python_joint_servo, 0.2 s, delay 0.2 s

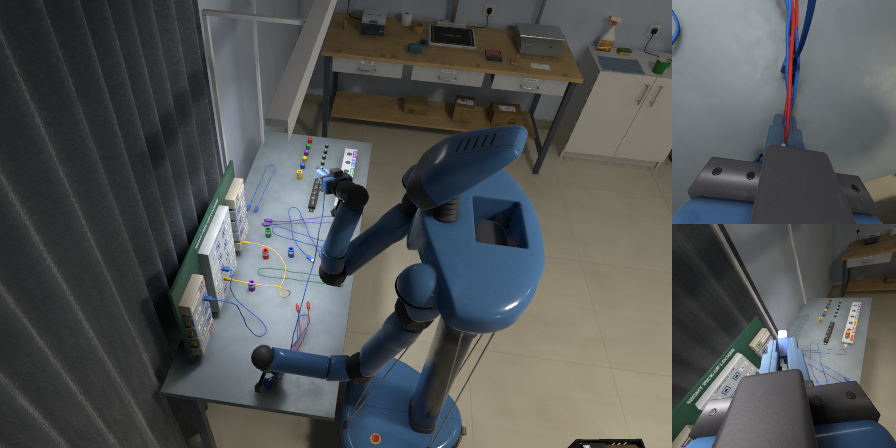R joints -38 56 142 -97 -107 -10, 411 -227 626, 56 -76 -32, -83 -54 -15, 15. L joints 4 14 86 18 -109 -115, 489 179 18, -15 -31 -94, -90 43 0, 6. Torso joints 691. Base. Camera 240 1045 1686, 6 -70 -71, -99 -14 5
right.servo_j([-0.657, 0.984, 2.470, -1.697, -1.873, -0.173])
right.gripper.move(0.015)
left.servo_j([0.070, 0.244, 1.493, 0.318, -1.898, -2.012])
left.gripper.move(0.006)
torso.move(0.691)
base.move(0.000, 0.000, 0.000)

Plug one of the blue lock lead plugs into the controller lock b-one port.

right.servo_j([-0.315, 0.870, 2.372, -1.739, -1.817, -0.051])
right.gripper.move(0.000)
left.servo_j([0.071, 0.243, 1.495, 0.318, -1.899, -2.013])
left.gripper.move(0.000)
